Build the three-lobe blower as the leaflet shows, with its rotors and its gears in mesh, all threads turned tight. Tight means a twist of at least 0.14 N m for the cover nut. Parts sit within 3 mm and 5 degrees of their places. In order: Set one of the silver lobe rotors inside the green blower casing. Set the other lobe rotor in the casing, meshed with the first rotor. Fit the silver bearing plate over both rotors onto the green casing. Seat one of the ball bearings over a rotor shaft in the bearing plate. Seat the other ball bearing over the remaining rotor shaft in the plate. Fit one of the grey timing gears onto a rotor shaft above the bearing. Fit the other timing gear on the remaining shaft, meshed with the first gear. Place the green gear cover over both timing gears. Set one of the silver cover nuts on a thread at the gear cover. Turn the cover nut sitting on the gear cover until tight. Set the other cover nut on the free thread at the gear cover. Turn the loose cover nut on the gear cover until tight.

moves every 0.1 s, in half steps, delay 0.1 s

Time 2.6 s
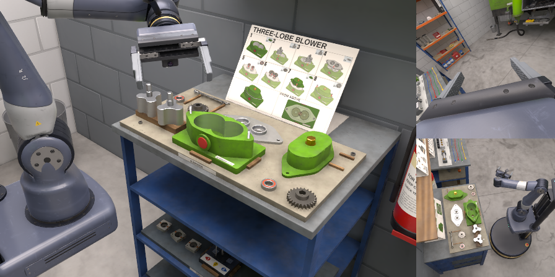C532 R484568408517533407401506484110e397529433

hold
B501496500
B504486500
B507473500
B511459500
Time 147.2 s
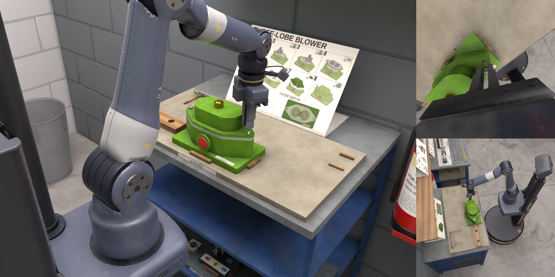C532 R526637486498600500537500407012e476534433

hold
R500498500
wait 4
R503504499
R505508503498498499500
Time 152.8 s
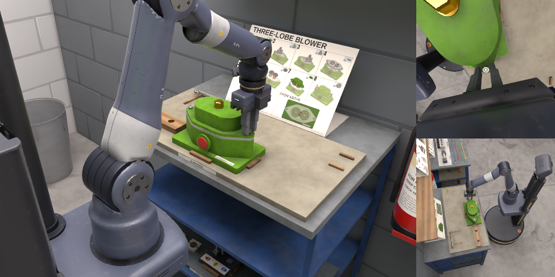C532 R527641487499600500558501581021e478535435

R501498498499382502500
R501500498500384500500
R499500497500382500500
R499498497500382500500
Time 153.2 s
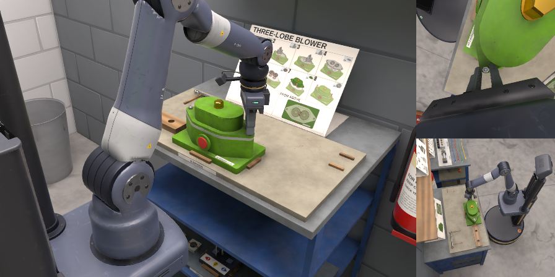C532 R527641487499600499475501597021e478536436

R500498500500384500500
R500498500500382500500
R499500497500384500500
R499500497500384500500
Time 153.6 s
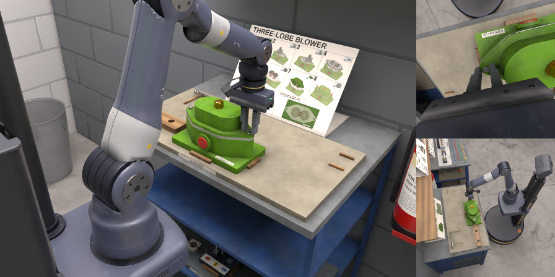C532 R527641487499600499410500543021e478536436

R501500498500382500500
R500498500500384500500
R501498498500382500500
R499498497500382500500
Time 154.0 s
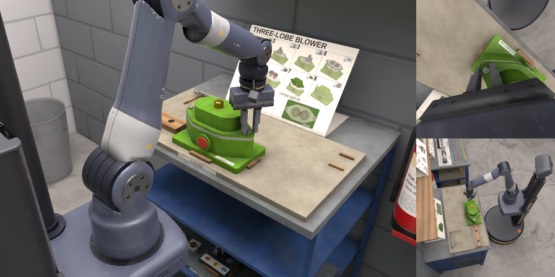C532 R527641487500600499405499469021e478536436

R499500497500382500500
R498500499500384500500
R500500500500384500500
R501498498500384500500
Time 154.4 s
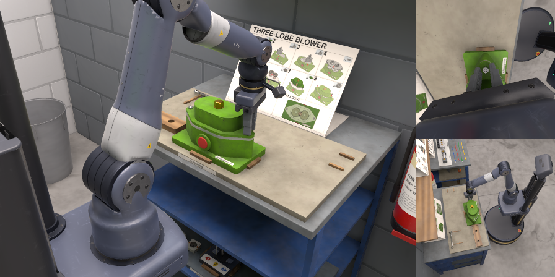C532 R527641487500600499473499404021e478535435

R501498498500408500479
R499498497500454500500
R498500499500488500500
hold
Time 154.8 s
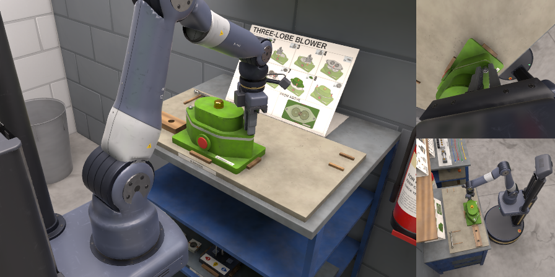C532 R528641487500600500525500403013e478535435

hold
hold
R499500497500526500500
R499500497500572500500
R499500497500606500500
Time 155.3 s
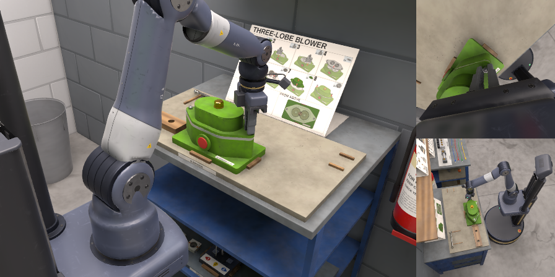C532 R528641487500600500518500402012e478535435

R499500497500616500500
R499500497500616500500
R499500497500618500500
R499500497500616500500
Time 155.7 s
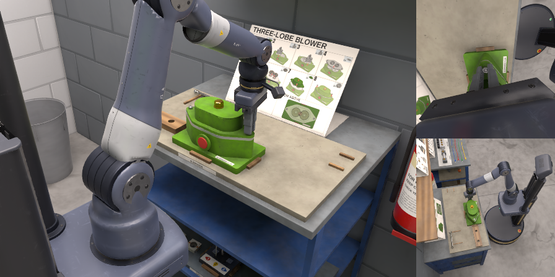C532 R527641487500600499440499420012e478535435

R501500498500618500500
R501500498500616500500
R501500498500614500500
R501500498500616500500
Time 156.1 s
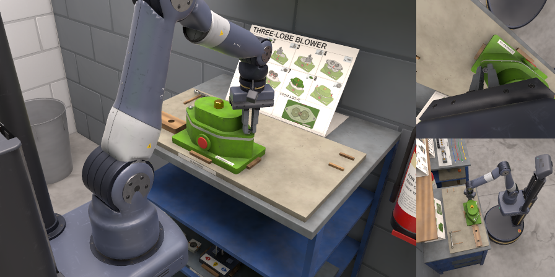C532 R527641487499600499400499506012e478536436

R501500498500616500500
R501500498500618500500
R501500498498618499500
R503500499498616499500
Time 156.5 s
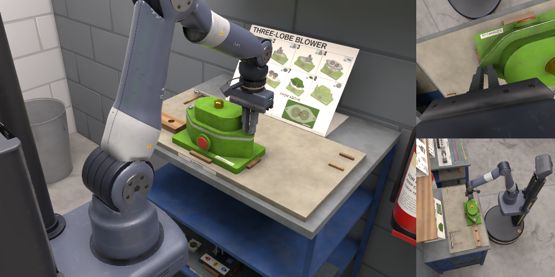C532 R527641487499600499432500573012e478536436

R503500499501618498500
R503500499501618498500
R504500498501616498500
R502500497501616498500
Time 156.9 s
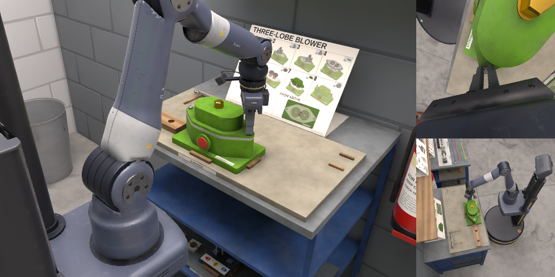C532 R527641487499600499523501597012e478536436

R502500497498616499500
R502500497498616499500
R502500497500614500500
R502500497500618500500
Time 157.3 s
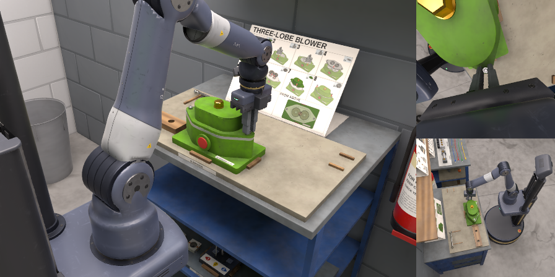C532 R527641487499600499583501556012e478536436

R502500497498616499500
R500500496498592499500
R500500496498544499500
hold
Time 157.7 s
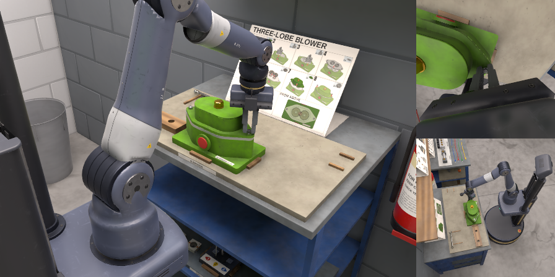C532 R527641487499600500597501475012e478536436

hold
R500500496500498500510
R500500496500498500509
hold
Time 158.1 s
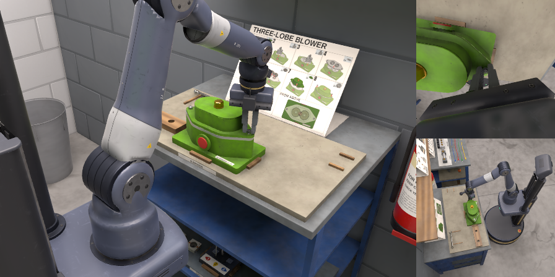C532 R527641487499600500596501473021e478536436

hold
R500498500501492498500
R501498498500452500500
R499500497500408500500
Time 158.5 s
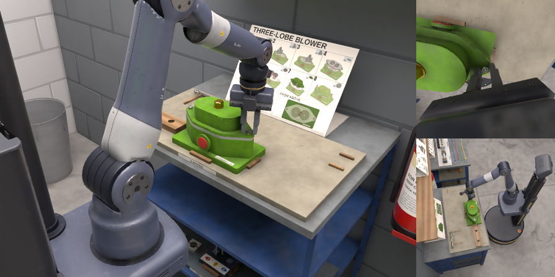C532 R527641487499600500597501475021e478536435

R499500497500388500500
R498498499500384500500
R500498500500382500500
R501500498500382500500
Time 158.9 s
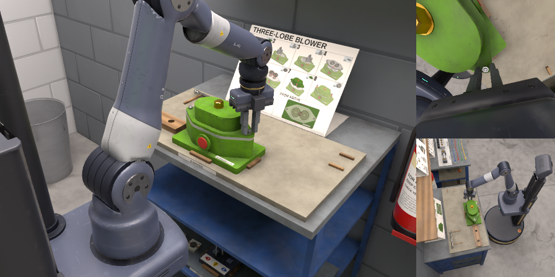C532 R527641487499600499587501549021e478536435

R501500498500384500500
R499500497500382500500
R498498499500382500500
R498498499499382502500
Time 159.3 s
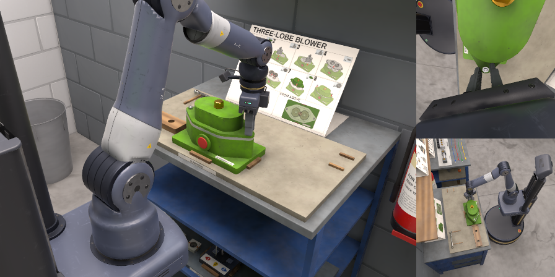C532 R527641487499600499518501598021e478536436

R501498498499384502500
R501500498500386500500
R499500497500386500500
R499498497500384500500
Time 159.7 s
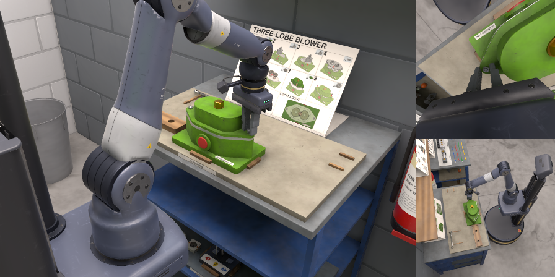C532 R528641487499600499436500577021e478536436

R501498498500384500500
R501500498500382500500
R498500499500384500500
R498500499500382500500
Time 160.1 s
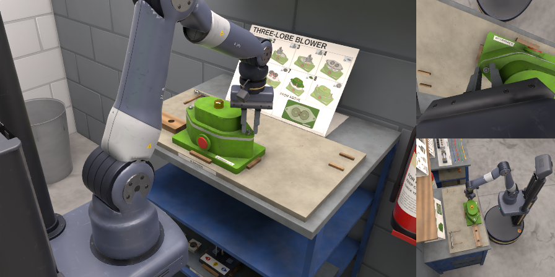C532 R528641487500600499400500502021e478536436

R500498500500382500500
R501498498500380500500
R499498497500382500500
R499500497500384500500
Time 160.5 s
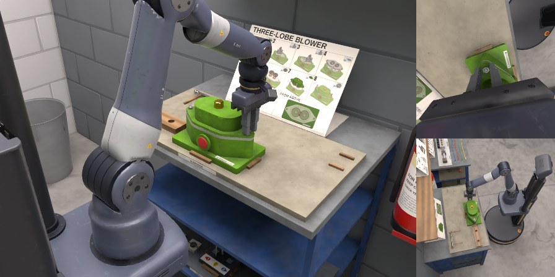C532 R528641487500600499435499424021e478536436

R500500500500386500500
R501500498500392500479
R499498497500430500500
R499498497500474500500
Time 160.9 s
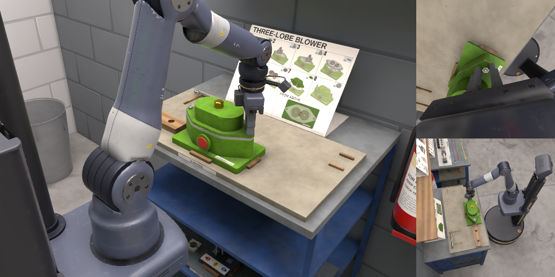C532 R528641487500600499514499401021e478536436

hold
R499498497500508500500
R499498497500548500500
R499498497500592500500
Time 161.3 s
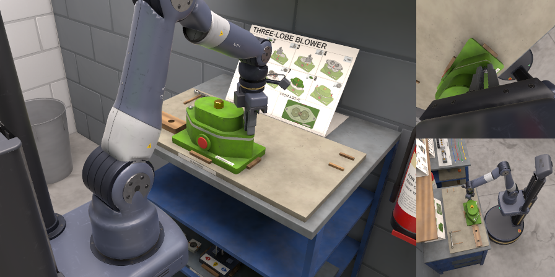C532 R527641487500600500519500402012e478536435

R499500497500614500500
R499500497500618500500
R499500497500616500500
R499500497500618500500
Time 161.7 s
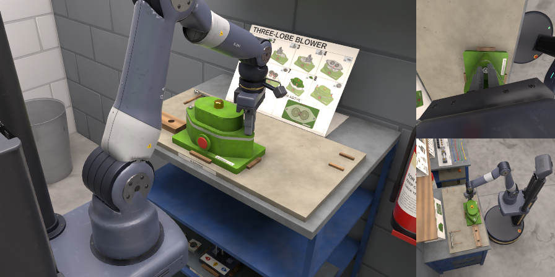C532 R527641487500600499440499420012e478536436

R499500497500616500500
R501500498500616500500
R501500498500618500500
R501500498500618500500
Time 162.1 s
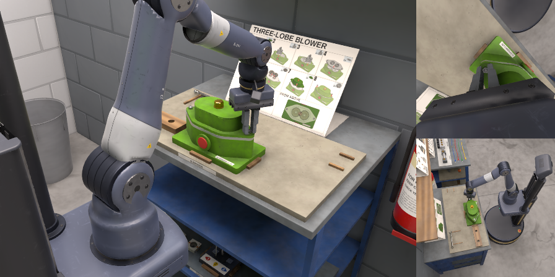C532 R527641487499600499400499494012e478536436

R501500498500618500500
R501500498500616500500
R501500498501616498500
R501500498501616498500
